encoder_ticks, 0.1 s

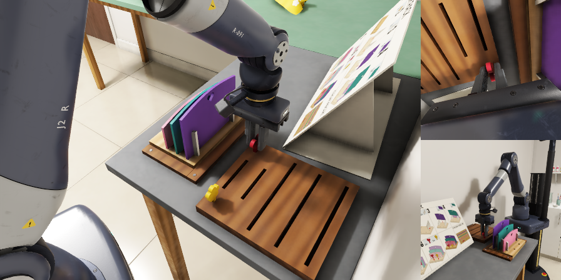R joints -12 43 86 0 51 -8, 519 97 50, 0 0 -100, -33 94 0, 17. Torso joints 466. Camera 201 -254 516, 36 62 -70, 83 -55 -6
1913,2537,3028,2049,2626,1961,17,466

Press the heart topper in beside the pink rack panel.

1912,2538,3025,2049,2629,1962,0,466
